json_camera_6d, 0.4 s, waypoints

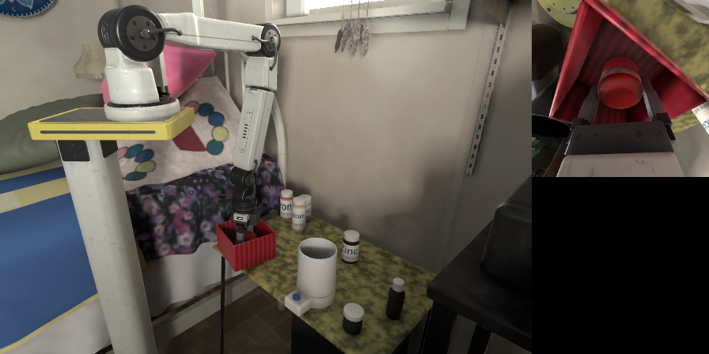R -58 175 933, 2 93 38, 33 -36 87, 60. Camera 1138, -2 -93 -38
{"arm": {"position": [-0.058, 0.175, 0.933], "rotation": [-0.944, -0.111, 0.310, 0.329, -0.363, 0.872], "gripper": 0.060}}

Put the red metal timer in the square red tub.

{"arm": {"position": [-0.058, 0.177, 0.934], "rotation": [-0.944, -0.110, 0.310, 0.329, -0.364, 0.872], "gripper": 0.068}}
